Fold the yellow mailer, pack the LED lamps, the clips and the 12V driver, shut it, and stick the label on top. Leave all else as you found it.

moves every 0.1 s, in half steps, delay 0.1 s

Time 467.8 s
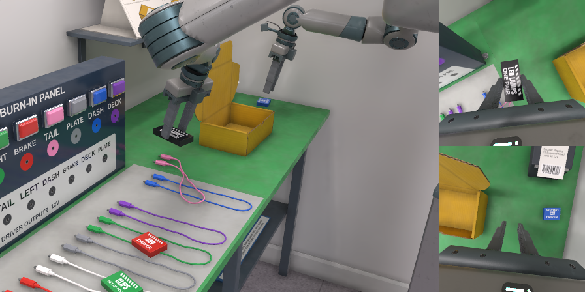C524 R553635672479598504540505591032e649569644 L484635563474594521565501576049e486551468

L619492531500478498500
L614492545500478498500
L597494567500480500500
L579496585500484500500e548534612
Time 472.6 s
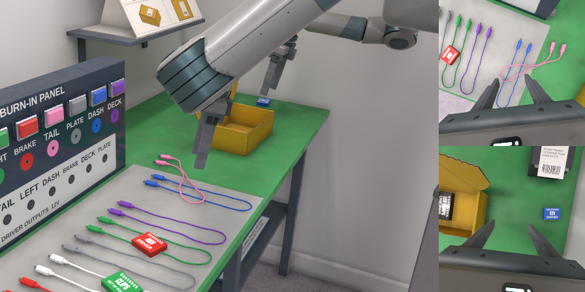C524 R554635673479598503540505591093e649569644 L495637520483599498485500599070e496557438

R503512563505496494500 L452510352500468500500e515440381
R503514567505496494500 L452510354500470500500
R503514567503496494500 L452510352500470500500
R502514569505496494500 L452510352500470500500
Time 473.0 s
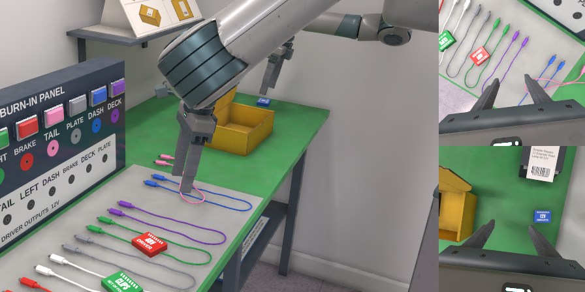C524 R554638684482598505538502593093e644566647 L486639493484599494466500594070e500545416

R504514569505496494500 L452510352500468500500
R504514569505496494500 L452508354500468500500
R502514569505496494500 L452508352498468502500
R503516567505496494500 L454508352498470502500e515422441
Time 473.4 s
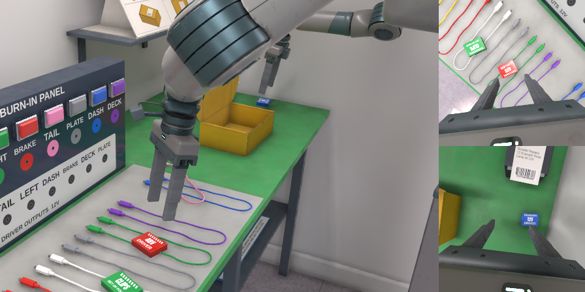C524 R554640695485599506536499593093e638564649 L479641470485599492450500587070e503535404

R503522565 L454510354500470500500
R503528559504498496500 L453512358500470500500
R504542541 L461534379500474500500
R504550523 L472552404500480500500
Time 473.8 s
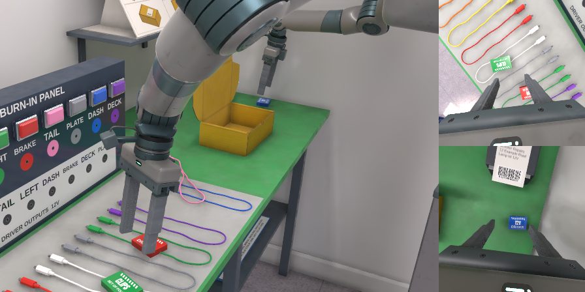C524 R554645707488599508534497594093e629560650 L470643444487599489435500576070e506522394

R503540508502500498500 L484546444
R502520502
L500504496
R504500498
